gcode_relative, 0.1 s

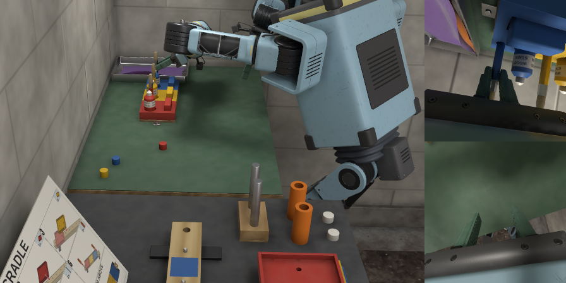R 300 141 141, 21 15 -97, 57 -82 0, 54. L 625 260 95, 63 58 -52, -68 73 0, 15. Base. Camera -816 1535 898, 58 -64 -50, -73 -68 3

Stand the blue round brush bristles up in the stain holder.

T2 G91 G1 X0.1 Y0.0 Z-2.8 A0.0 B0.0 C0.0 S0.0
